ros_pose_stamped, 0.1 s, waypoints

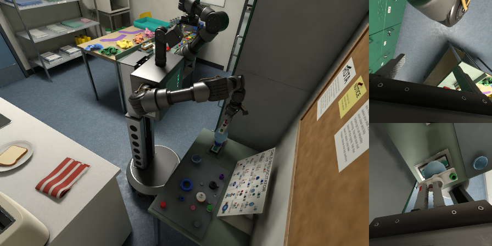R 517 51 1008, 0 0 -100, -35 -94 0, 12. L 75 381 1361, -6 14 -99, -99 -12 4, 110. Base. Camera 484 -893 1807, -19 69 -69, 93 35 9
right_pose: {position: {x: 0.5167, y: 0.0515, z: 1.0081}, orientation: {x: 0.984, y: -0.180, z: -0.001, w: 0.002}}
right_gripper: {position: 0.0115}
left_pose: {position: {x: 0.0752, y: 0.3806, z: 1.3608}, orientation: {x: -0.744, y: 0.664, z: 0.070, w: 0.035}}
left_gripper: {position: 0.1100}
base: {forward: 0.0000, left: 0.0000, turn_left: 0.000}

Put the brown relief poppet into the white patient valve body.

right_pose: {position: {x: 0.5086, y: 0.0852, z: 1.0081}, orientation: {x: 0.985, y: -0.174, z: -0.001, w: 0.001}}
right_gripper: {position: 0.0089}
left_pose: {position: {x: 0.0749, y: 0.3802, z: 1.3607}, orientation: {x: -0.739, y: 0.669, z: 0.073, w: 0.034}}
base: {forward: -0.0004, left: 0.0000, turn_left: 0.001}
